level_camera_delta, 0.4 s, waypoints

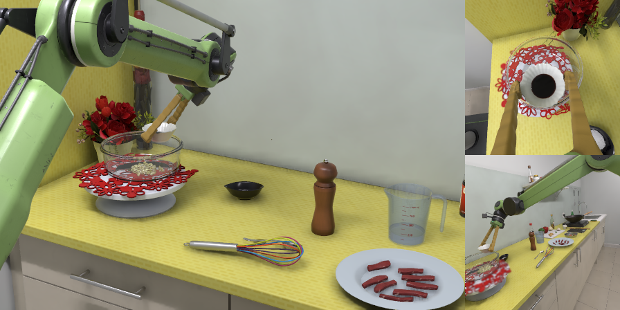R -179 560 1741, -54 79 28, 47 0 89, 87. Camera 1631, 0 34 94, 100 0 0

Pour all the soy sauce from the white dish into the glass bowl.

R497500501500500500479
